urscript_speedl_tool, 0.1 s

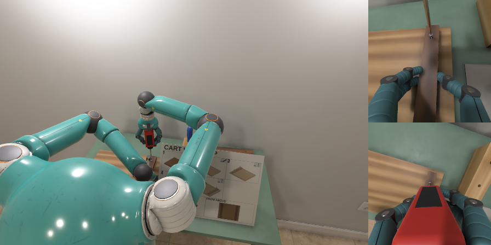R -140 704 793, -1 100 4, 98 0 19, 35, tips 0 -26 145, 12 26 146, -12 26 146. L -150 847 702, -8 80 60, 98 17 -10, 28, tips 0 22 145, 12 -21 147, -12 -26 146. Base. Camera 886, 2 60 80, 100 -3 0

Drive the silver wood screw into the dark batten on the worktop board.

speedl(in_tool([0.000, 0.000, 0.000, 0.00, 0.00, 0.00]), a=5) # right
rq_move(214) # right
set_thumb([0.000, 0.000, 0.000]) # right
set_index([0.000, 0.000, 0.000]) # right
set_middle([0.000, 0.000, 0.000]) # right
speedl(in_tool([0.000, 0.000, 0.000, 0.00, 0.00, 0.00]), a=5) # left
rq_move(229) # left
set_thumb([0.000, 0.000, 0.000]) # left
set_index([0.000, 0.000, 0.000]) # left
set_middle([0.000, 0.000, 0.000]) # left
set_base([0.000, 0.000, 0.00])
